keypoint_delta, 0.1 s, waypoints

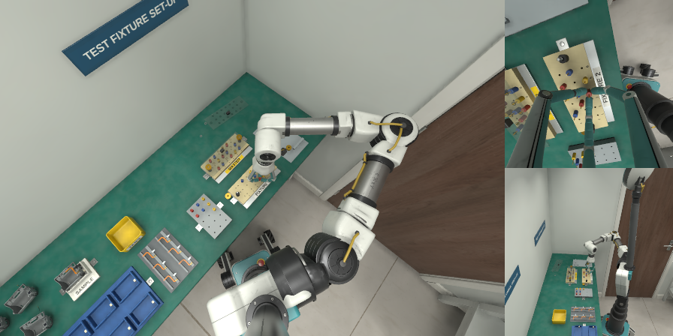R 28 888 295, -5 100 -1, 2 -1 -100, 9, tips 0 -11 199, 10 6 200, -10 6 200. Base. Camera 938, 0 93 36, 100 0 0

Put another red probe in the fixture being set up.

R500511500500499490500499509t500501500i496498499m502501500 B500499500
